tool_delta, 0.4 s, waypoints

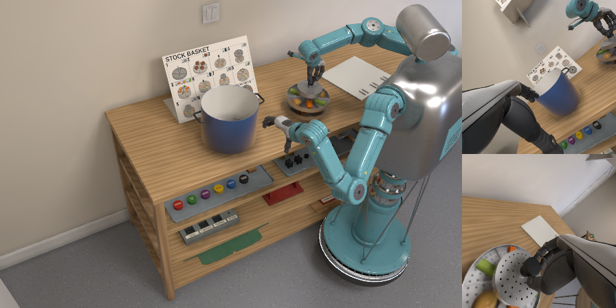R 405 1117 1613, 0 100 0, 70 0 72, 27, tips 14 26 124, 25 72 126, 5 63 123. L 197 1036 1135, -20 94 28, 56 34 -76, 96, tips 15 12 123, 21 -106 124, 4 -106 125. Base. Camera 2128, 2 70 71, 100 -3 0

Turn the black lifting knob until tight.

R502500500500500493510t500494500i500505500m500508501 L500499500499500500500 B500500500
